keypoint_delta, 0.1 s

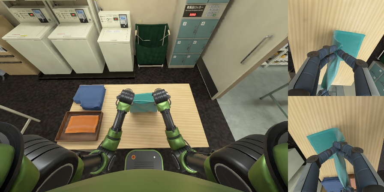R 102 726 399, 0 100 7, -13 7 -99, 0, tips 0 -3 144, 12 1 145, -12 9 146. L -108 724 395, 1 100 7, -14 -7 99, 0, tips 0 10 146, 12 -5 147, -12 -6 147. Base. Head 0 57. Camera 1781, 0 85 53, 100 0 0

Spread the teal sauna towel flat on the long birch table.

R500522481500500495500499495t500519489i500488493m500484493 L500522482499501494499500494t500476487i500517492m500517492 B500500500
